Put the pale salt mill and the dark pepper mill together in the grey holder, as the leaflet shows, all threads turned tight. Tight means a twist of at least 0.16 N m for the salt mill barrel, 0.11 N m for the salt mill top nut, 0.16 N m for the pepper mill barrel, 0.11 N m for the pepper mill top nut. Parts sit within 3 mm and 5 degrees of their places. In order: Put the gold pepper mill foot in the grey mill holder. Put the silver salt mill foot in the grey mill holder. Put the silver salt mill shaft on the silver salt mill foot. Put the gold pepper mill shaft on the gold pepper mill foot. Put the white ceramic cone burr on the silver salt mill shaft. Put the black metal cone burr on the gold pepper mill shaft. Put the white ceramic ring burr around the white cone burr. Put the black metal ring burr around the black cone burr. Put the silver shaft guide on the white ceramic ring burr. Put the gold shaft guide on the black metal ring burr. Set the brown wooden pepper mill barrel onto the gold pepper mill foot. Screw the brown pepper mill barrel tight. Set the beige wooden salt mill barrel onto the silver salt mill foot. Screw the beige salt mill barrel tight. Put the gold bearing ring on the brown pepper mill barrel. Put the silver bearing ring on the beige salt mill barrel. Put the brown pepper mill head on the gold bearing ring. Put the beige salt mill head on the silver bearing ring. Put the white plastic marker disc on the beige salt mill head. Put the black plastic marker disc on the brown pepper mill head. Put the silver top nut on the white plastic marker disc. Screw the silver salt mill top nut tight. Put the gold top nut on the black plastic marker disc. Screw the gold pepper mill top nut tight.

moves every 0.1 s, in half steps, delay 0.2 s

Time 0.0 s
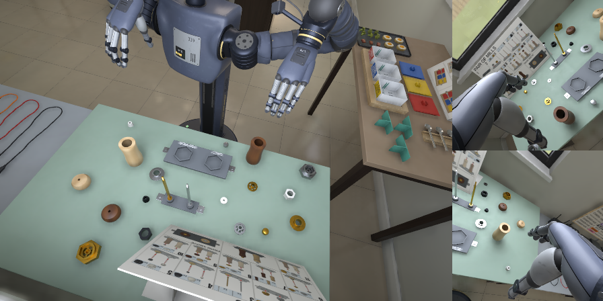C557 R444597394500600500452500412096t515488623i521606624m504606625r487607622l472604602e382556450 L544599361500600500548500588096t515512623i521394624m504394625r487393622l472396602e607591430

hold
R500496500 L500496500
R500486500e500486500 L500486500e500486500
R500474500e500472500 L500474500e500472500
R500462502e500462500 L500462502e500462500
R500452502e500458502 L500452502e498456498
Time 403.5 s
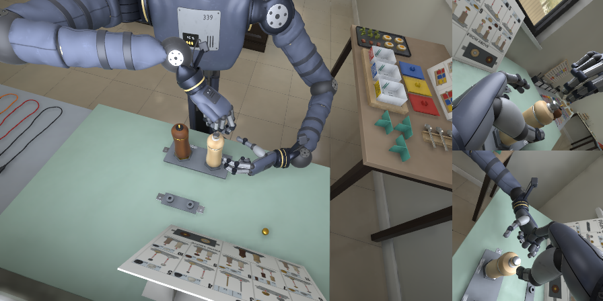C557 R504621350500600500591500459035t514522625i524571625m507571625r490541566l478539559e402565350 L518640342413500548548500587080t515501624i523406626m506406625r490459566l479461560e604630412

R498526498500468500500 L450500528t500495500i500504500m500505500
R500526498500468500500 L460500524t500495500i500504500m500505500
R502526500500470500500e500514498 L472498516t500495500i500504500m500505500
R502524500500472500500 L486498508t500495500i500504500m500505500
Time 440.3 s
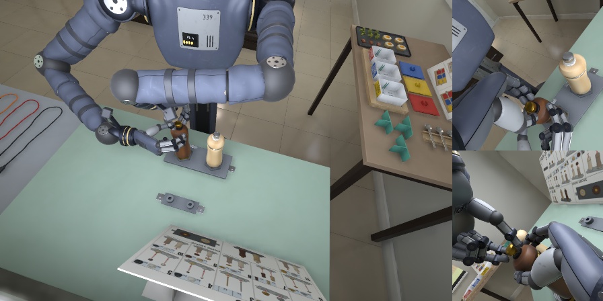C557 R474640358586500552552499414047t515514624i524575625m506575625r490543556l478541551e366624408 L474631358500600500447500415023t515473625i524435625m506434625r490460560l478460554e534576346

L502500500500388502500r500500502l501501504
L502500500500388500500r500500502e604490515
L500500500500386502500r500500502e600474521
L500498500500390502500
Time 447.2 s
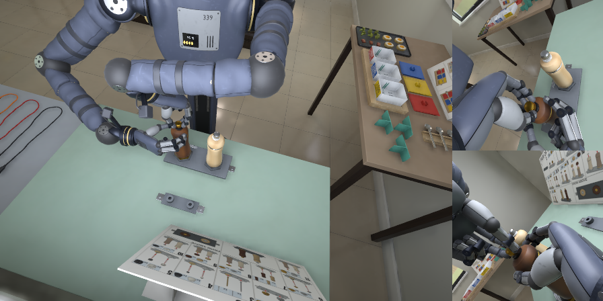C557 R474640358586500551551499414047t515514624i524575625m507575625r490543556l478541551e366624408 L474631359500600500410500456012t514468625i524440625m506440624r490457556l478458551e527574347

Lt500503500i500497500m500497500
L500500500500498500500t500503500i500496500m500496500
L500500500500490500500t500502499
L500500500500452500500r500501501l500501501e520504496
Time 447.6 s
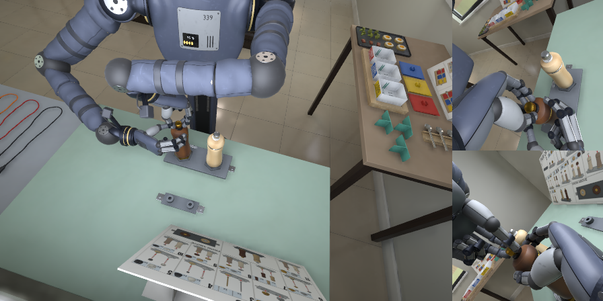C557 R474640358586500552552499414047t515514624i524575625m507575625r490543556l478541551e366624408 L475631358500600500411500455018t514471625i524437625m506437625r490457556l478458551e527574347

L500500500500412500500i500499500r500500503
L502500498500392500500t501501500i500499500m500499500r500501504l500501504e562510493
L502500498500388500500r500502507l501502506
L500500500500386500500r500501504e590508495
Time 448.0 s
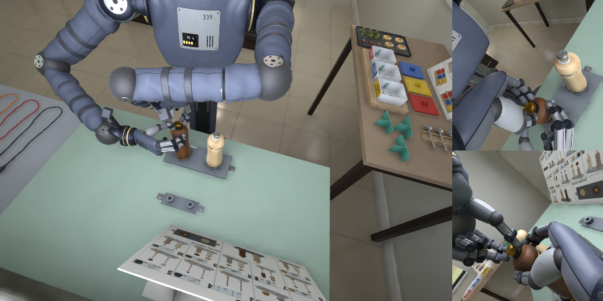C557 R474640358586500552552499414047t515514624i524575625m507575625r490543556l478541551e366624408 L474631359500600500438500421022t514472624i524435625m506435625r490458558l478459552e531575347

L500500502500386502500r500500504l501500503
L500498500500388502500r500500502l500500502e604500507
L502498500500388502500r500500502
L502500500500388502500r500500502e602476521
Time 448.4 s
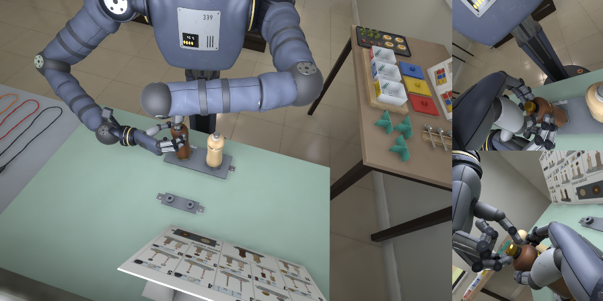C557 R474640358586500552552499414047t516514624i524575625m507575625r490543556l478541551e366624408 L475631358501600500517499401024t515473624i524434625m506434625r490459563l478460557e549577346

L500500500500390502500r500500502l501500501
L500498500500402502500e568444525
L500498502500414502500e540424522
L500500502498422502500l500501501
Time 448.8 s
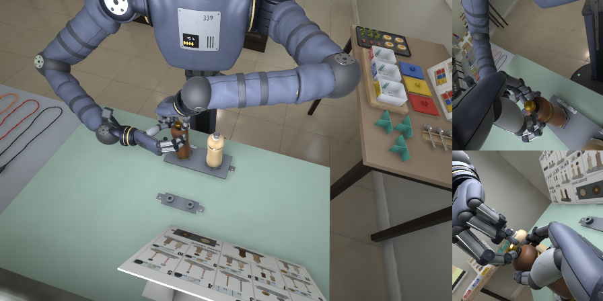C557 R474640358586500552552499414047t516513624i524575625m507575625r490543556l478541551e366624408 L475631358501600500583499444024t515473624i524434625m506434625r490459566l479460559e568572350

L498500502498432500500
L500498502500440500500
L500498502502444500500e496470508
L500500502502442500500e508526496
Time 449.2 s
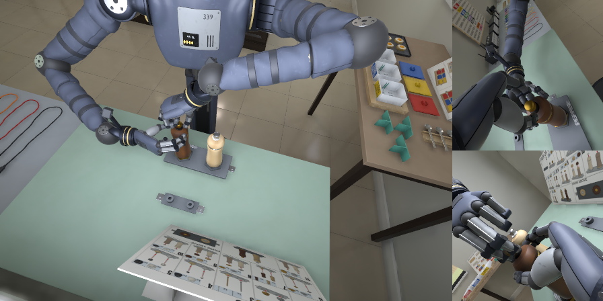C557 R474640358586500552552499414047t516513624i524575625m507575625r490543556l478541551e366624408 L475631358501600499600499495024t515473624i524434625m506434625r490459566l479461560e573555354

L500502500500430500500e510576484
Rt501533492i497483496m500483495 L500500498498418500500e498590476
L500498498498406502500
L498498498498396500500
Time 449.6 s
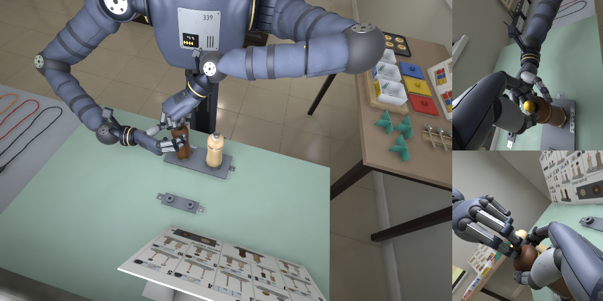C557 R474640358586500552552499414047t516513624i524575625m507575625r490543556l478541551e366624408 L475631359501600501591499541024t515473624i524434625m506434625r490459566l479461560e573558353

L496500498498390500500e394512471
L496500500500388498500e374498479
L498500500500386498500e374492487
L500500500500386496500e380496497
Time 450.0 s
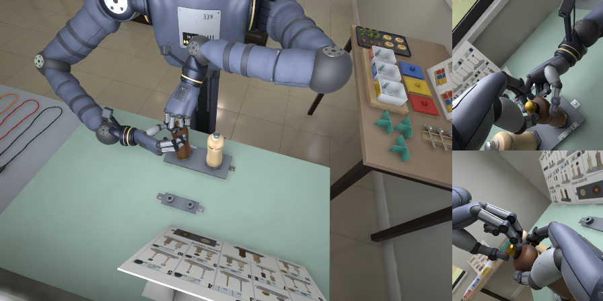C557 R474640358586500552552499414047t515514624i523575625m507575625r490543556l478541551e366624408 L475631358499600501538500593024t515473624i524434625m506434625r490459566l479461560e560568348

L502500502500386496500
L500500502500388496500e416518505
L500500502500412496500e438504507
L500498500500456496500
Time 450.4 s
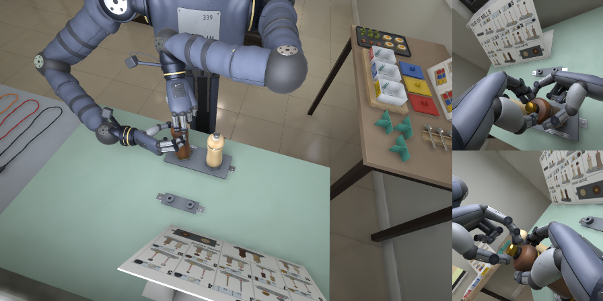C557 R474640358586500552552499414047t515514624i523575625m507575625r490543556l478541551e366624408 L475631358499600500466499594024t515473624i524434625m506434625r490459566l479461560e537569346

L502500502500488498500
hold
hold
hold
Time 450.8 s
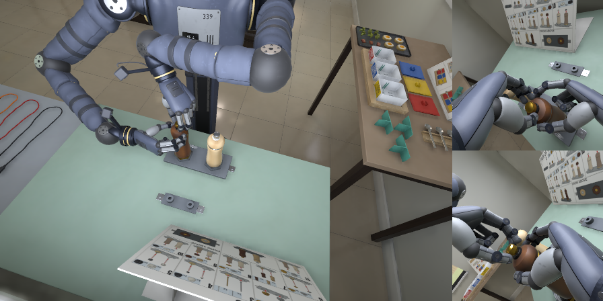C557 R474640358586500552552499414047t515513624i523575625m507575625r490543556l478541551e366624408 L475631359500600500432500574024t515473624i524434625m506434625r490459566l478461560e529569347

Lt500496500i500504500m500504500
L500500498500502500500
Li500504500
L500500500500502500500t500501500i500505500m500504500
L500500500500502500500m500504501
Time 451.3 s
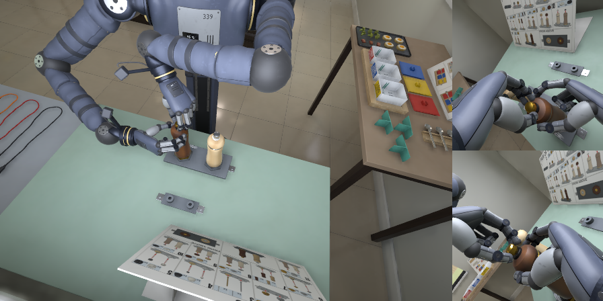C557 R474640358586500552552499414047t515514624i523575625m507575625r490543556l478541551e366624408 L475631358500600500433500574018t515471624i524437625m506437625r490459566l479461560e529569347

L500500500500510500500
L500500500500548500500t500493499i499502499m500500499r500500499l500500499
L500500500502588500500t501486496i498504498m500503497r500500497l501500497e554486495
L502500500502608500500t502481494i498507497m499505496
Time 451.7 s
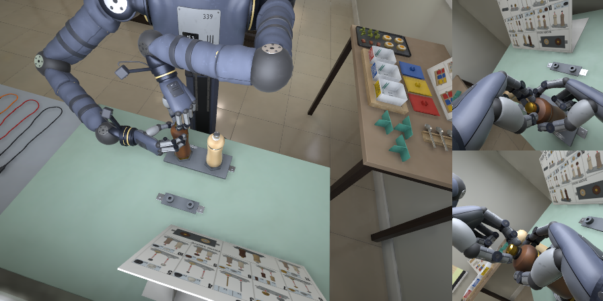C557 R474640358586500552552499414047t515513624i523575625m507575625r490543556l478541551e366624408 L474631358500600500439500579016t515472624i524441625m506441626r490459566l478461560e529569347

L504500500500612502500t501484495i498508497m499506497r500500497l501499497
L502498500500614502500i499509497m500506498r500500497l501499497
L500498500500614502500t499485496
L502500500500612502500r500500497l500500498e620492523
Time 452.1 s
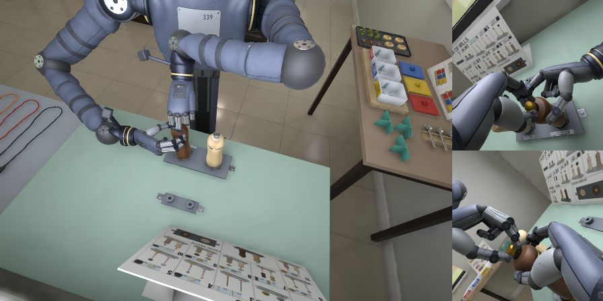C557 R474640358586500551551499414047t515514624i523575625m507575625r490543556l478541551e366624408 L475631359500600501502499600012t517468623i523440625m506441624r490460563l479461557e544565346

L502500500500610502500r500500497l500500498
L502500500500598502500
L500500500500586502500t499486495i498509497r500499497l500499498
L500500498502578500500
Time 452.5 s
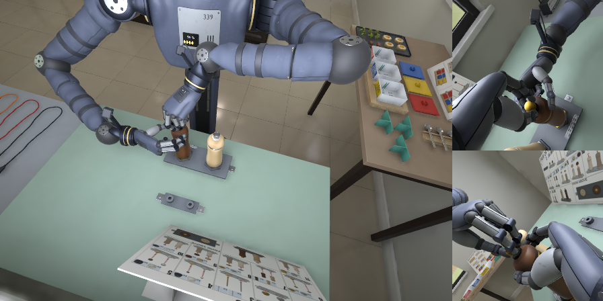C557 R474640358586500551551499414047t515514624i523575625m507575625r490543556l478541551e366624408 L475631359501600500581499559011t516467624i524441625m506441624r490460560l479460554e568563350

L500500498502570500500
L500500498502564502500t499486495r500499498l500499499
L500500498502562502500e508532496
L498500498502568500500e502586486
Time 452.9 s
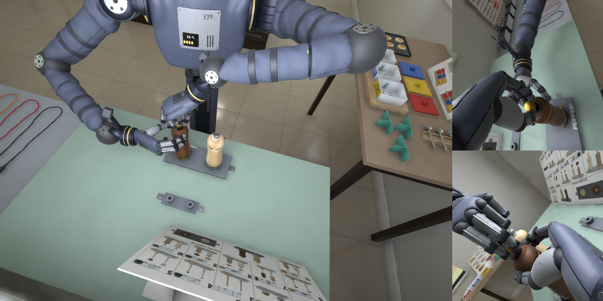C557 R474640358586500551551499414047t515514624i523575625m507575625r490543556l478541551e366624408 L475631359501600499600499508011t516467624i524440625m506440624r490459557l479459552e574558354

L498500498502578500500r499499499l500499499e492622484
L500500498502588500500
L500500500500600500500
L498500500500610500500
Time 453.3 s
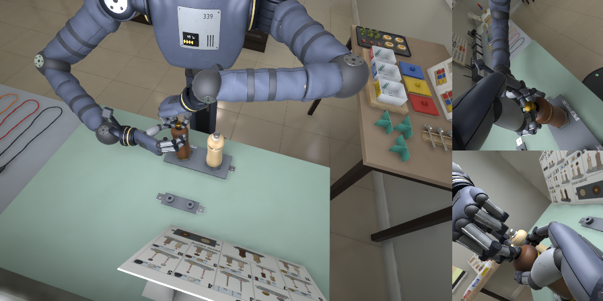C557 R474640358586500551551499414047t515514624i523575625m507575625r490543556l478541551e366624408 L475631358500600500590500456011t516467624i524441625m506441624r490458556l478458551e574573352

Rt502533492i499483497m499483495 L498500500500612500500t499489496i498508497r500499500
L500500500500612500500t499487496i498509497e398500483
L500500500500614500500t499486495e400480489
L500500500498614498500
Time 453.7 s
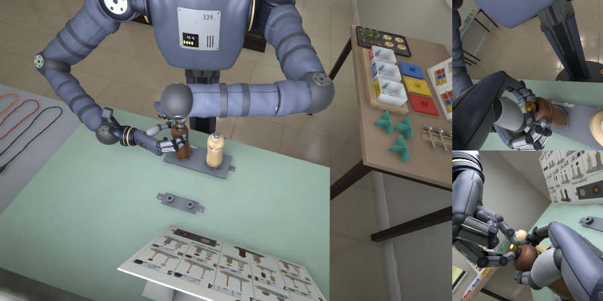C557 R474640358586500551551499414047t515514624i524575625m507575625r490543556l478541551e366624408 L475631358499600500532500405012t515467624i524441625m506440625r490457556l478458551e559583347

L500500500498612498500e404462499
L500500500498612498500e416452505
L500500500498612500500
L500500500500606500500e444480509
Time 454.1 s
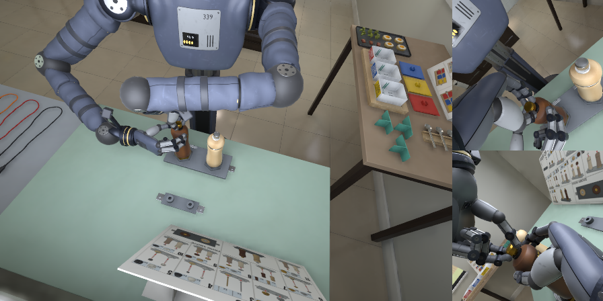C557 R474640358586500552552499414047t515514624i524575626m507576625r490543556l478541551e366624408 L475631358500600500452500413012t514468624i524441625m506441624r490457556l478458551e538579346

L502500500500566498500
L502498500498524498500
L500498500498504500500t501487496i499506498m500505498
L500500500t501490497i499505498m500504498
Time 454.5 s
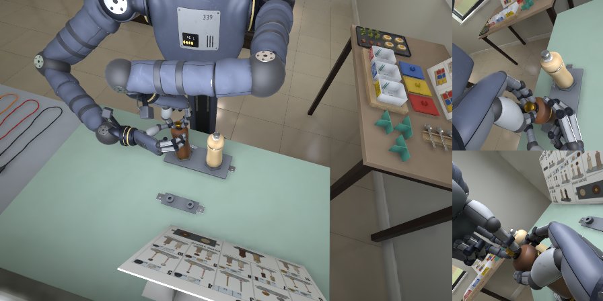C557 R474640358586500551551499414047t515514624i524575626m507576625r490543556l478541551e366624408 L475631359500600501410500456012t514468624i524442625m506441624r490457556l478458551e527573347

hold
Lt500493498i499504499m500503499
Lt500497500i500502500m500501500
L500500500500498500500t500501500i500499500m500499500
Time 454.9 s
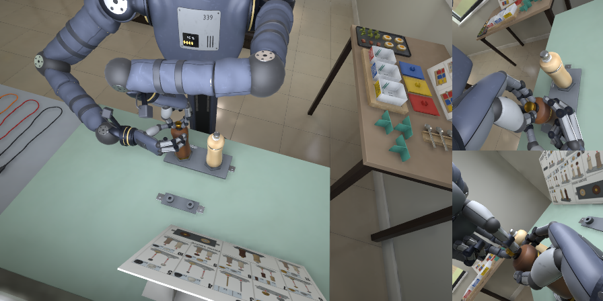C557 R474640358586500551551499414047t515514624i524575626m507576625r490543556l478541551e366624408 L475631359500600500410500456012t514468624i524441625m506440624r490457556l478458551e526573347

L500500500500496500500t500502500i500498500m500498500
Lt500503500i500497500m500497500
Rt503533492i497483496 L500500500500498500500i500497500m500497500
L500500500500490500500t500502500
L500500500500452500500t500501500i500496500m500497500r500501502l500501501
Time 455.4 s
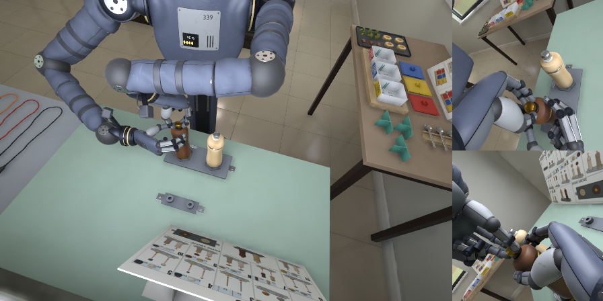C557 R474640358586500552552499414047t515514624i524575626m507576625r490543556l478541551e366624408 L475631358500600500411500455017t514471624i524439625m506438625r490457556l478458551e527573347

L500500500500412502500r500502506l501503503e546514492
L502500500500392502500r500501504l501502506
L502500498500388500500t501500500i499499500r500503504l501501504e576510491
L502500500502388500500r500502504l500500502
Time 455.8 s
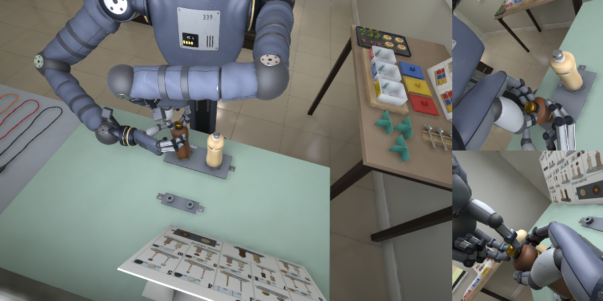C557 R474640358586500552552499414047t515514624i524575626m507576625r490543556l478541551e366624408 L474631359500600500431500428022t514472624i524435625m506435625r490458558l478459552e531575347

L502500500502388502500l500500502e598502501
L502500500500388502500
Re498498500 L502498500500386500500r500500502e602486515
L500498502500386502500l500500502
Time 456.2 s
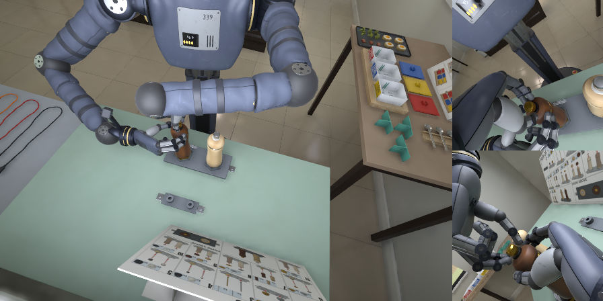C557 R474640358586500552552499414047t515514624i524575626m507575625r490543556l478541551e366624408 L475631358500600500506500400023t515472624i523434625m506434625r490461563l478460556e549577346

L500498500500390502500r500499502e590462525
L500498502500402502500
L500500500500414502500l501500501e540426522
L500500500498424502500
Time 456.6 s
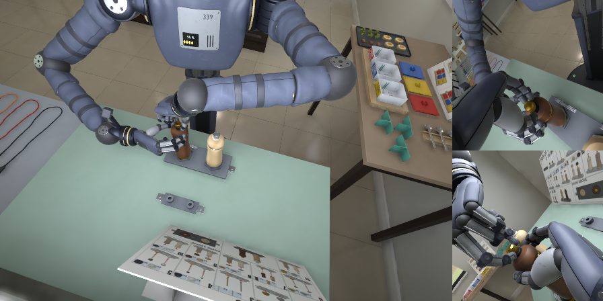C557 R474640358586500552552499414047t515514624i524575626m507575625r490543556l478541551e366624408 L475631358501600500578499437023t515472624i523434625m506434625r490460565l478460559e568572350

L500498500498434500500l501501501
L500498504500442500500
L500500504502444500500e494466508
L500500502502444500500e508522496
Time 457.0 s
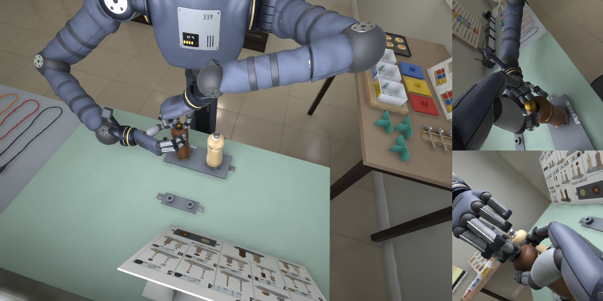C557 R474640358586500552552499414047t515514624i524575626m507575625r490543556l478541551e366624408 L475631358501600499599499489023t515472624i523434625m506434625r490460566l479461560e573556354

L502502500500432500500e516576484
L502500498498420500500e500592478
L498498498498408502500
L496498498498396500500
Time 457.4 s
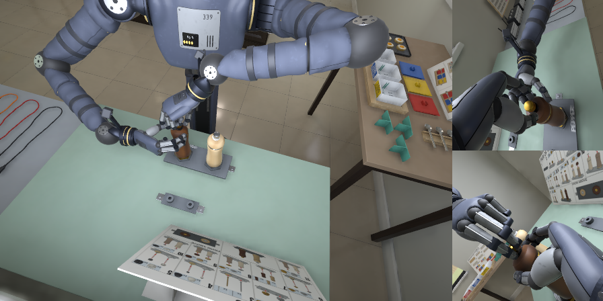C557 R474640358586500552552499414047t515514624i524575626m507575625r490543556l478541551e366624408 L475631359501600501595499532023t515472624i523434625m506434625r490460566l479461560e573558354

L496500500500390500500e392512473
L498500500500388498500e376498479
L500500500500386498500e374494487
L500498500498386496500e378498495
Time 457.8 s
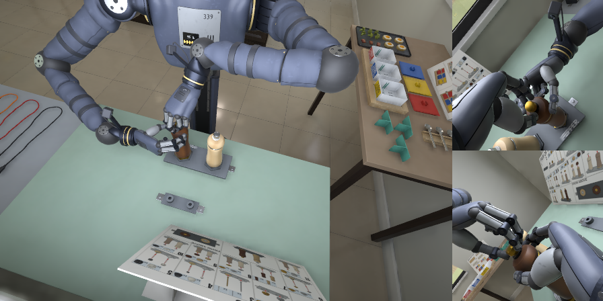C557 R474640358586500552552499414047t516514624i524575626m507575625r490543556l478541551e366624408 L475631359499600501549500587023t515472624i523434625m506434625r490460566l479461560e561568348

L500500500500386496500e396512501
L500500502500386496500e412522505
L500500502500408496500e436508507
L500500502500452496500
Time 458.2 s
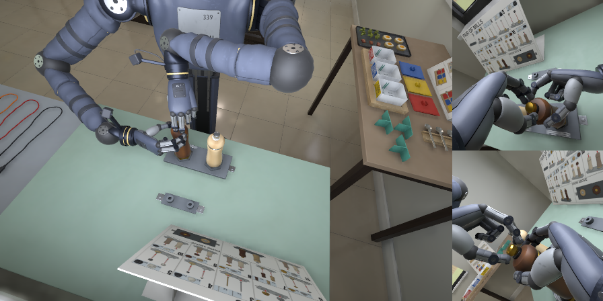C557 R474640358586500552552499414047t516514624i524575626m507575625r490543556l478541551e366624408 L475631358499600500469499595023t515472624i523434625m506434625r490460566l479461560e537568346

L502500500500486498500
hold
hold
Lt500496500i500504500m500504500
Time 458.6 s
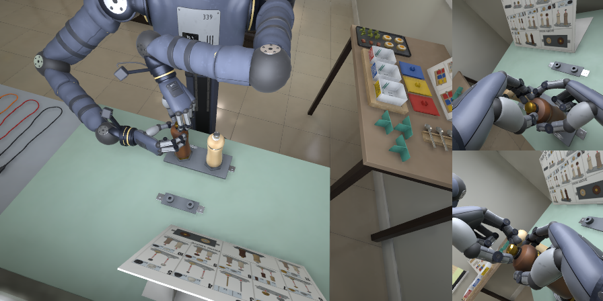C557 R474640358586500552552499414047t516514624i524575626m507575625r490543556l478541551e366624408 L474631358500600500432500574023t515472624i523434625m506434625r490460566l479461560e529570347

L500500500500502500500
Li500505500
L502500500500502500500t500502500i500505500m500504500
Lm500504500
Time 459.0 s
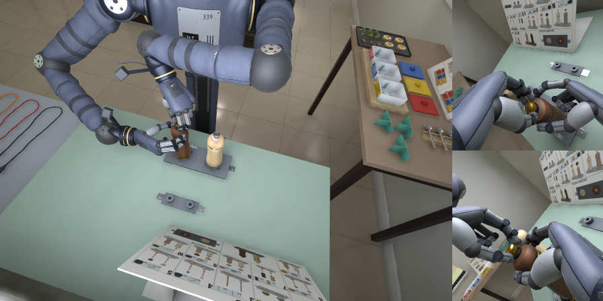C557 R474640358586500552552499414047t516514624i524575626m507575625r490543556l478541551e366624408 L474631358500600500433500574019t515471624i523437625m506437625r490460566l479461560e529569347

L500500500500510500500t500495499i500501499m500501500l500500499
L500502500502548500500t501487497i499503498m500502498r500500497l500500498
Rt501533492i498483496 L500502500502590500500t502481495i499506497m499505497l501500497e556482495
L502500500500608500500t501483495i499508497m499506497r500500497e582490493
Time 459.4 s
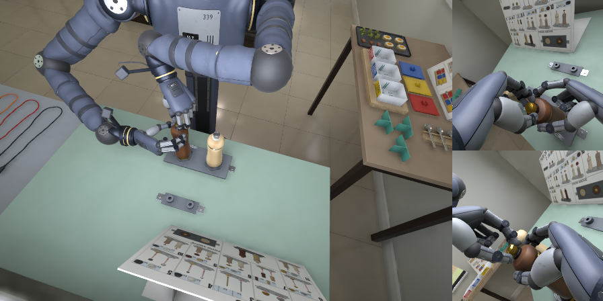C557 R474640358586500552552499414047t516514624i524575626m507575625r490543556l478541551e366624408 L475631358500600500435500576016t515472624i523441625m506441625r490460566l479461560e529569347

L502498500498612502500i499509497r500500497l501499497
L502500498500612502500t499485495m500506498r500500497
L502500500500614500500l500500498e624484513
L502498500500614500500r500500497l500500498
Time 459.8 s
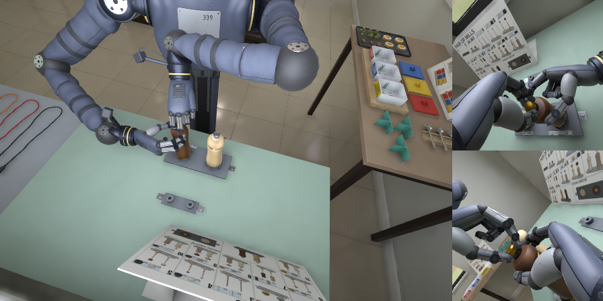C557 R474640358586500551551499414047t515514624i524575626m507575625r490543556l478541551e366624408 L474631359500600500502500600011t517467624i524440624m505441624r490460563l479461557e544566346

L502498500500610502500e606486529
L502500500500598502500t498485495r500499497l500499498
L500500498500586502500
L500500498502578502500
